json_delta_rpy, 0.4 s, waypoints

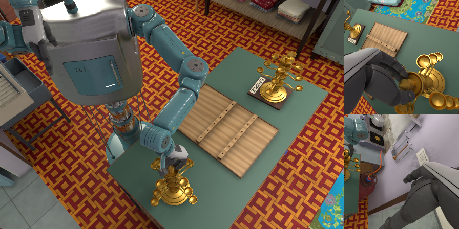R 287 -30 1455, 0 0 -100, 100 0 0, 72, tips 15 -12 123, 15 105 124, 6 43 74. L 541 253 1101, 11 -36 -93, 27 -89 37, 30, tips 15 -24 125, 24 -70 126, 6 -70 126. Base. Camera 865 263 1939, -54 3 -84, 15 99 -7

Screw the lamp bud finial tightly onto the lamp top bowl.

{"right": {"position": {"x": 0.0, "y": -0.1, "z": 0.1}, "thumb": {"thumb_x": -0.2, "thumb_y": 0.3, "thumb_z": 0.1}, "index": {"index_x": -0.1, "index_y": 0.3, "index_z": 0.5}, "middle": {"middle_x": 0.1, "middle_y": 0.6, "middle_z": -0.7}}, "left": {"position": {"x": 1.1, "y": -0.9, "z": 0.0}, "rotation": {"roll": 0.0, "pitch": 0.0, "yaw": -0.3}, "grip": 0.19, "thumb": {"thumb_x": 0.1, "thumb_y": -6.1, "thumb_z": 0.0}, "index": {"index_x": 0.0, "index_y": 7.1, "index_z": 0.0}, "middle": {"middle_x": 0.0, "middle_y": 6.6, "middle_z": 0.0}}}
